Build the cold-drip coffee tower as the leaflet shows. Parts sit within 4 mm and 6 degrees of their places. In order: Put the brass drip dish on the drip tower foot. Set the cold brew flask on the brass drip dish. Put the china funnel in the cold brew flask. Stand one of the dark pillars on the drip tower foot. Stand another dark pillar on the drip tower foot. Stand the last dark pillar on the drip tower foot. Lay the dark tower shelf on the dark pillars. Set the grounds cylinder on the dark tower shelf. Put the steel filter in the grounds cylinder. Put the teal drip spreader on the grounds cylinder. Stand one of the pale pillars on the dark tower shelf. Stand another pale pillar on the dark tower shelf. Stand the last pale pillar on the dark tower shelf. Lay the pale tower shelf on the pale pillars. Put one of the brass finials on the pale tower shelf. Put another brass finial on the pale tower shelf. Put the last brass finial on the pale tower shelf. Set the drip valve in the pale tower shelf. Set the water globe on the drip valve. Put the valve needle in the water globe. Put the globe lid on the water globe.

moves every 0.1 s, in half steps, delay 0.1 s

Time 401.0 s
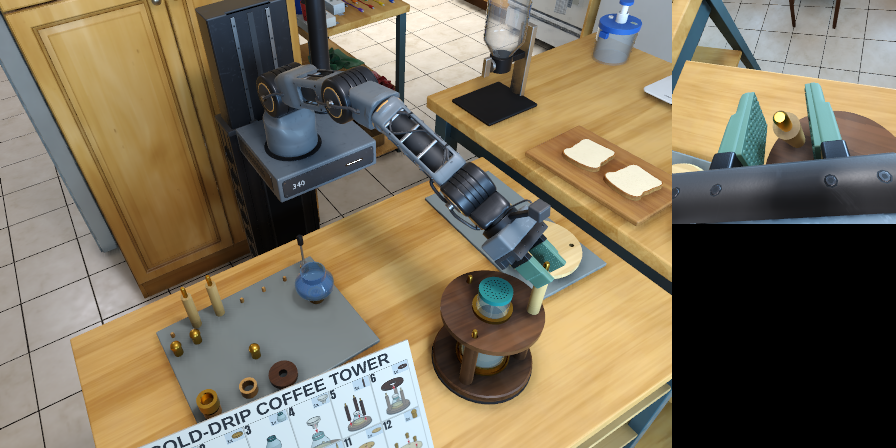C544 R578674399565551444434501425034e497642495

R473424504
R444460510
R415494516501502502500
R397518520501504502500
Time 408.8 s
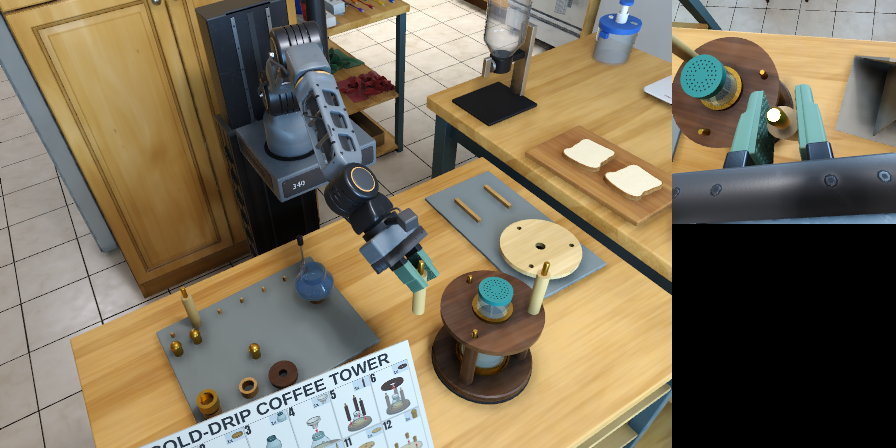C544 R528672394560558444431501427021e473619498

R591482466
R574498473499496498500
R546520483
R519532492
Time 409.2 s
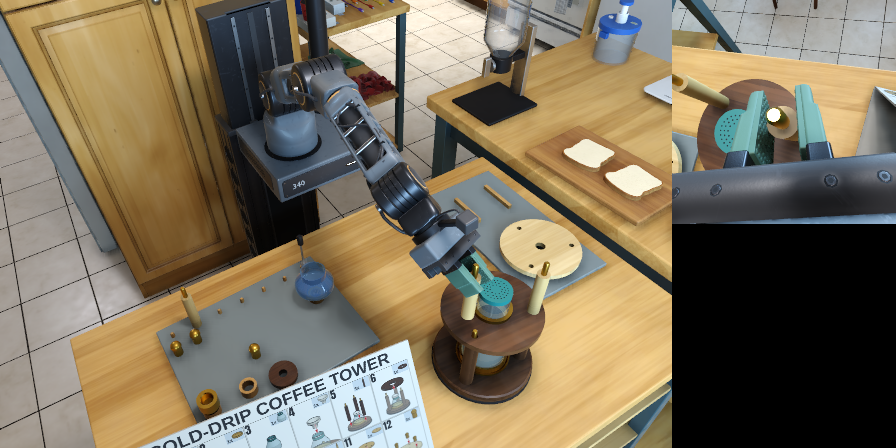C544 R547668387561558446433501425021e483634491

R503524497500500500500
hold
hold
hold
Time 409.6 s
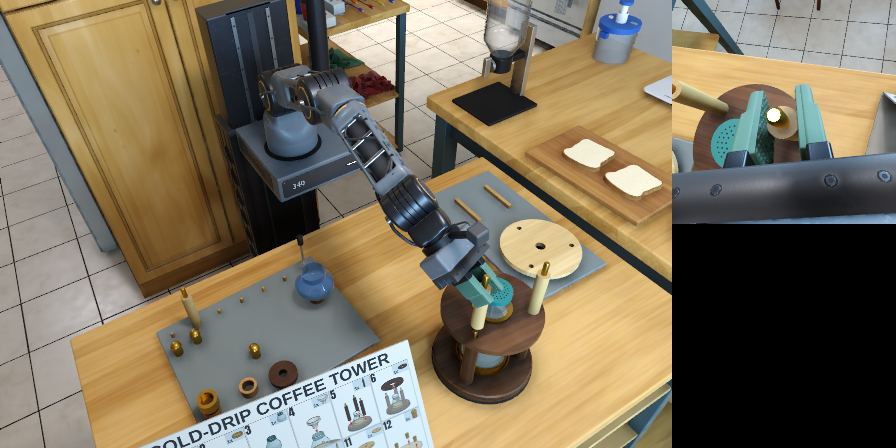C544 R550673386561558446434501425021e484638490

R499512498
R497524500
R497530500
R499524498
R500524500
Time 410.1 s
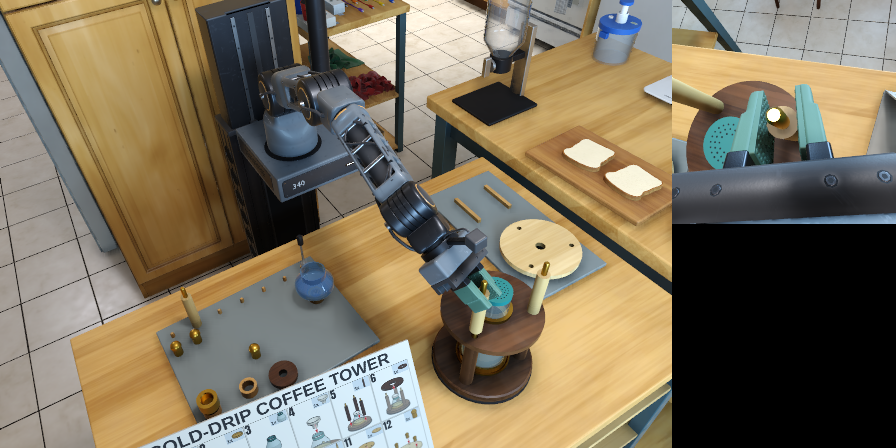C544 R550676386561558446434501425021e484639489

R500524500
hold
R500504500
R500502500
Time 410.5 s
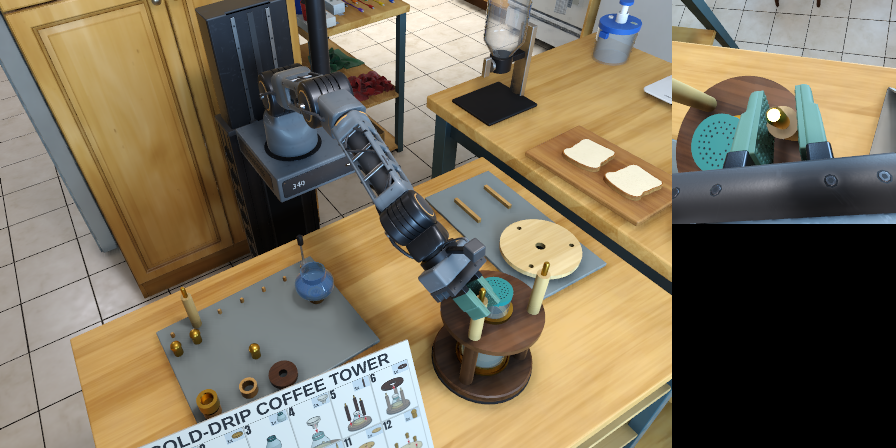C544 R550681386561558446434501425021e484640489

hold
R500502500500500500514
hold
hold
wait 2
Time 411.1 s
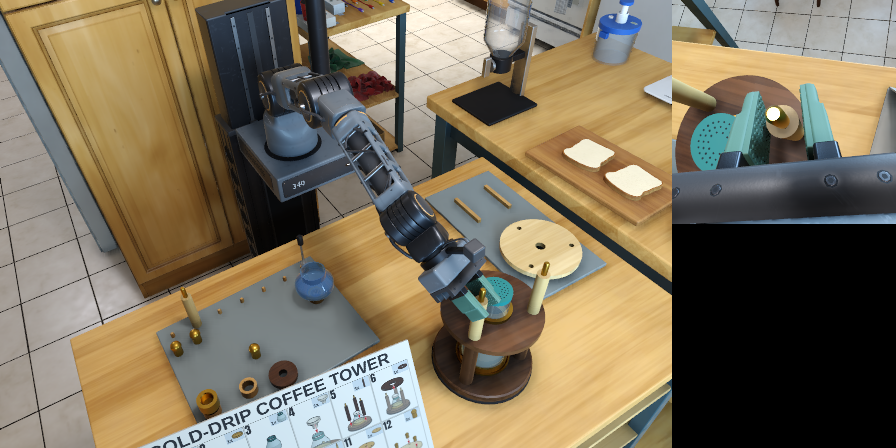C544 R550681386561558446434501425027e484640489

hold
hold
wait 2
R500474500
R500446500
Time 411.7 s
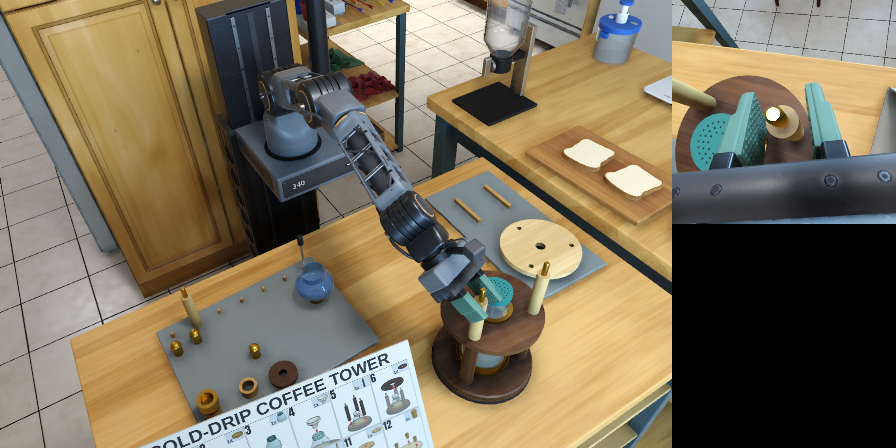C544 R550681386561558446434501425035e485640489

R500416500
R494406502500500500506
R474424506501500502500
R449456514504498505500
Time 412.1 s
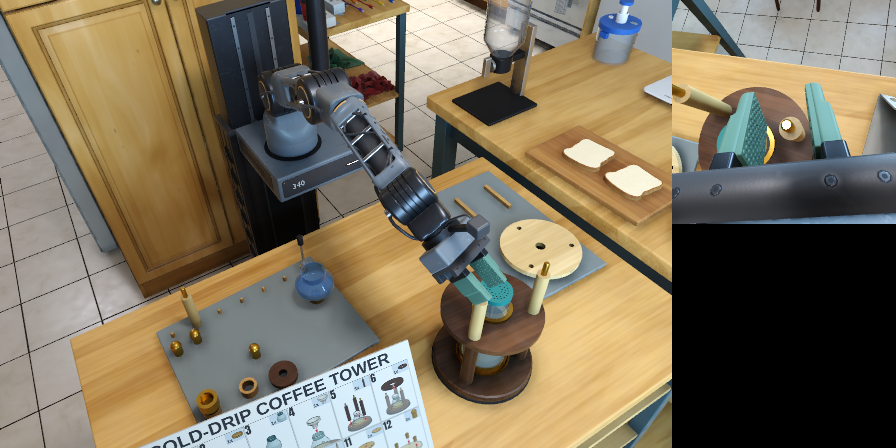C544 R549667386561558446434501425035e484638490

R421496521506496508500
R405520526506496508500
R395534530506498508500
R395536530506496511500
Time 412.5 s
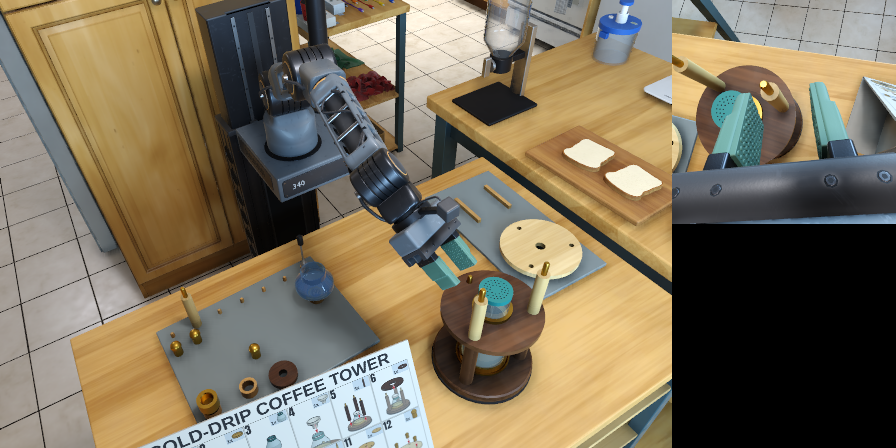C544 R538663389560562449435501424041e476625494

R395536530506496511500
R393536531508496509500
R393534531508496509500
R395534530508496509500
